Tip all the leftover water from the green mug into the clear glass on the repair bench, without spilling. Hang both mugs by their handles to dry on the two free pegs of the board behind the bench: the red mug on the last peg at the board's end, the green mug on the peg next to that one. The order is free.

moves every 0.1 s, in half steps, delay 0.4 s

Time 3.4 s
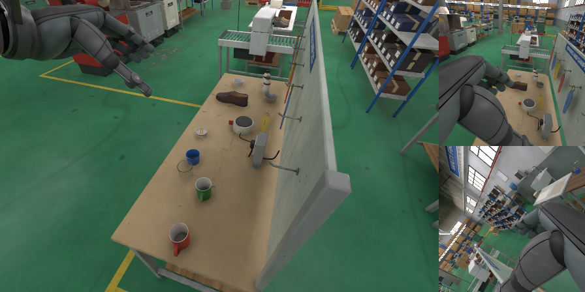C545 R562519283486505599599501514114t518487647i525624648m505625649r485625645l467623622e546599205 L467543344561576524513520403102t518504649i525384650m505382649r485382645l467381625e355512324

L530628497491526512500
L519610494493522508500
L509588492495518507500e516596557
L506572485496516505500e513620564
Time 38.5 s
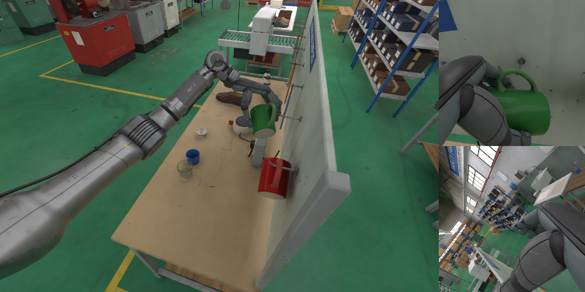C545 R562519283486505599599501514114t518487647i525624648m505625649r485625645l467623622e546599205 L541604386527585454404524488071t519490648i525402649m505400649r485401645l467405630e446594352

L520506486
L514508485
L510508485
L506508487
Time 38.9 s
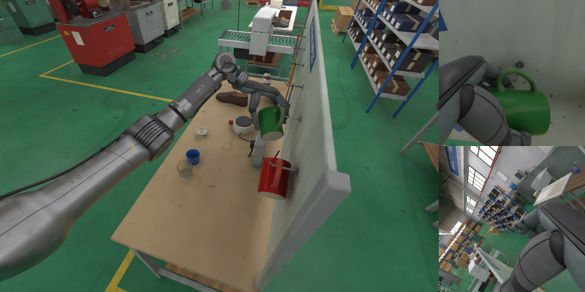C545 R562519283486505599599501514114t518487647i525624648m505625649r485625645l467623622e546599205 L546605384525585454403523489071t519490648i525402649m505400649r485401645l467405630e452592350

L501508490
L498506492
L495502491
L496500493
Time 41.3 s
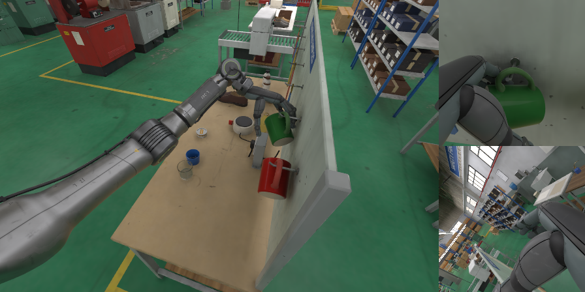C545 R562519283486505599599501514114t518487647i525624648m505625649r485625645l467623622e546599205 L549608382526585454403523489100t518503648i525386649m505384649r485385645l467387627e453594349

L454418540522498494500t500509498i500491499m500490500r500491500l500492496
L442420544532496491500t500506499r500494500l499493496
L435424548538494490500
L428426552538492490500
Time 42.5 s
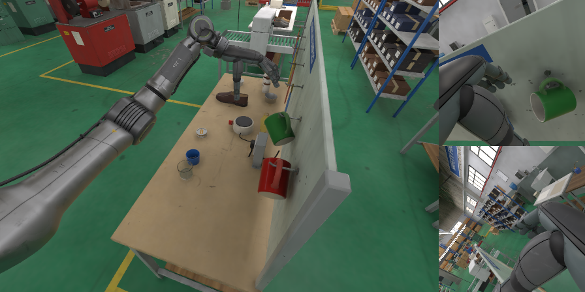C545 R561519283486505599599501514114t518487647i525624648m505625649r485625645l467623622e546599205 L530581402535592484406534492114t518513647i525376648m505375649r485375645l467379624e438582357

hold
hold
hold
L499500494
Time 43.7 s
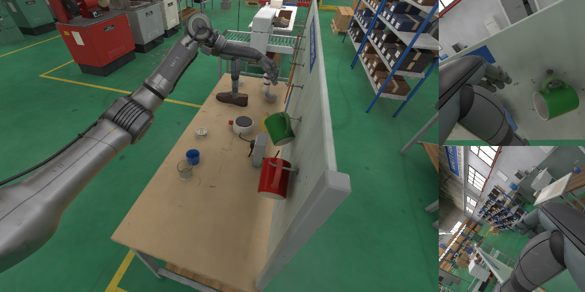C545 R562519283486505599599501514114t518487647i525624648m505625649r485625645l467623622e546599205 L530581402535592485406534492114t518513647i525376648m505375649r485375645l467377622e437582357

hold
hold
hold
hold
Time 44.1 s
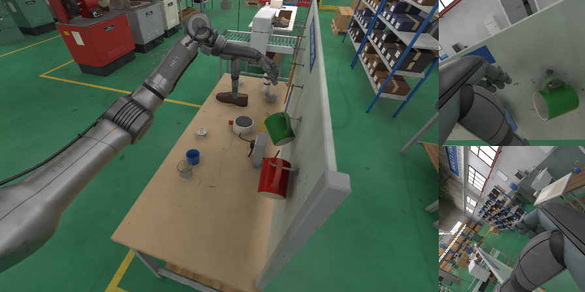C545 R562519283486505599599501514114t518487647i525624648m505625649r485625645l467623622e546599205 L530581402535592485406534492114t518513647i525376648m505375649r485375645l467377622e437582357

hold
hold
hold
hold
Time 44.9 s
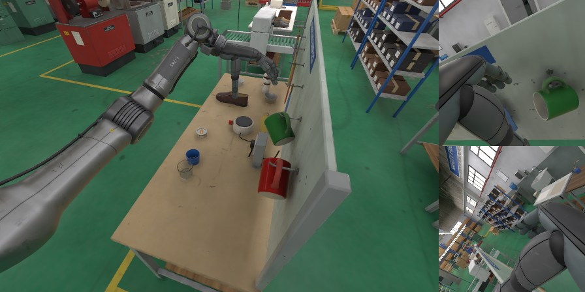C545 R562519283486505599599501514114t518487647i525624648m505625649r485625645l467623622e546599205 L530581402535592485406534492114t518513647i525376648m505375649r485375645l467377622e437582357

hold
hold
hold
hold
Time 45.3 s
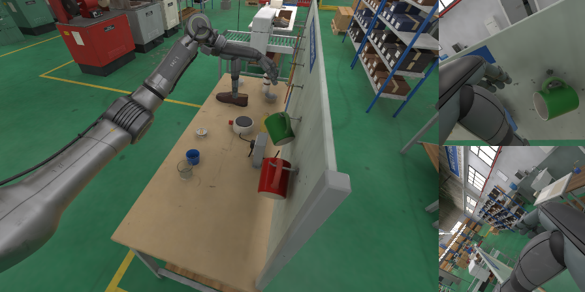C545 R562519283486505599599501514114t518487647i525624648m505625649r485625645l467623622e546599205 L530581402535592485406534492114t518513647i525376648m505375649r485375645l467377622e437582357

hold
hold
hold
hold
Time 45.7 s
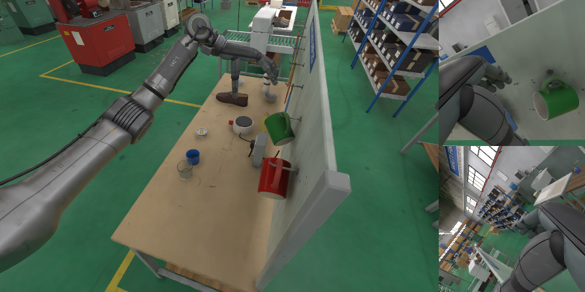C545 R562519283486505599599501514114t518487647i525624648m505625649r485625645l467623622e546599205 L530581402535592485406534492114t518513647i525376648m505375649r485375645l467377622e437582357

hold
hold
hold
hold
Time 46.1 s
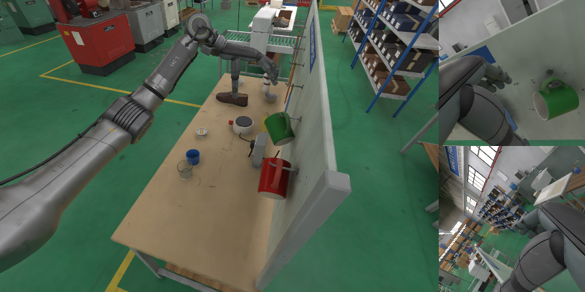C545 R562519283486505599599501514114t518487647i525624648m505625649r485625645l467623622e546599205 L530581402535592485406534492114t518513647i525376648m505375649r485375645l467377622e437582357

hold
hold
hold
hold
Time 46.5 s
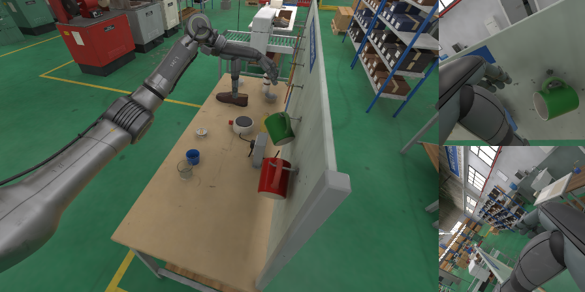C545 R562519283486505599599501514114t518487647i525624648m505625649r485625645l467623622e546599205 L530581402535592485406534492114t518513647i525376648m505375649r485375645l467377622e437582357

hold
hold
hold
hold
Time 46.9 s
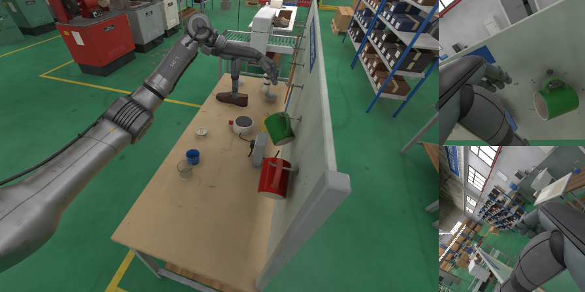C545 R562519283486505599599501514114t518487647i525624648m505625649r485625645l467623622e546599205 L530581402535592485406534492114t518513647i525376648m505375649r485375645l467377622e437582357

hold
hold
hold
hold
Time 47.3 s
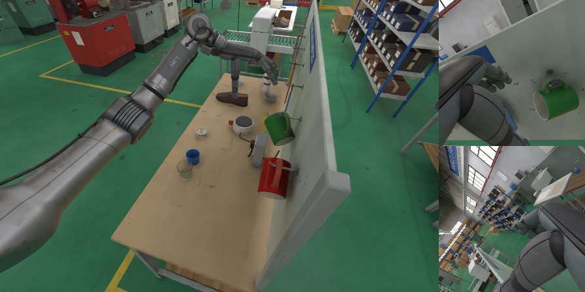C545 R562519283486505599599501514114t518487647i525624648m505625649r485625645l467623622e546599205 L530581402535592485406534492114t518513647i525376648m505375649r485375645l467377622e437582357

hold
hold
hold
hold
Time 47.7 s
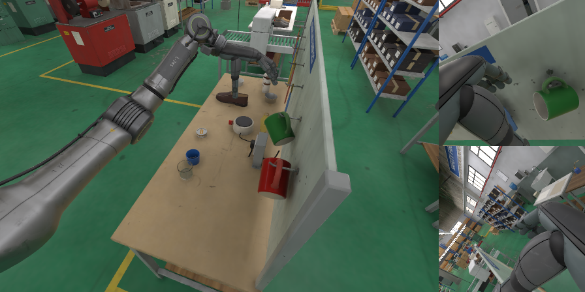C545 R562519283486505599599501514114t518487647i525624648m505625649r485625645l467623622e546599205 L530581402535592485406534492114t518513647i525376648m505375649r485375645l467377622e437582357

hold
hold
hold
hold
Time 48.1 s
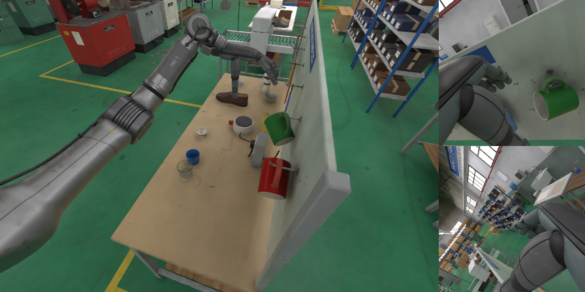C545 R562519283486505599599501514114t518487647i525624648m505625649r485625645l467623622e546599205 L530581402535592485406534492114t518513647i525376648m505375649r485375645l467377622e437582357

hold
hold
hold
hold
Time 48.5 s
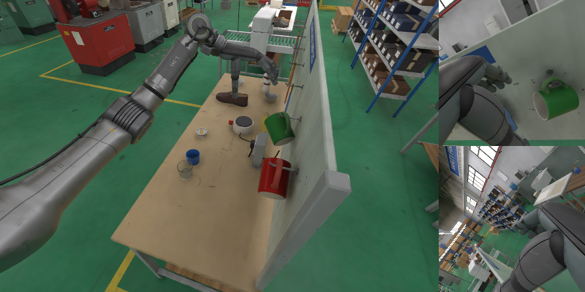C545 R562519283486505599599501514114t518487647i525624648m505625649r485625645l467623622e546599205 L530581402535592485406534492114t518513647i525376648m505375649r485375645l467377622e437582357

hold
hold
hold
hold
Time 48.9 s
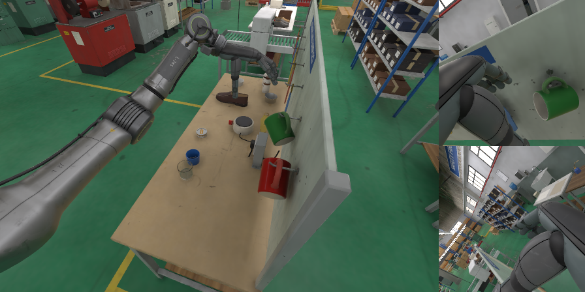C545 R562519283486505599599501514114t518487647i525624648m505625649r485625645l467623622e546599205 L530581402535592485406534492114t518513647i525376648m505375649r485375645l467377622e437582357

done
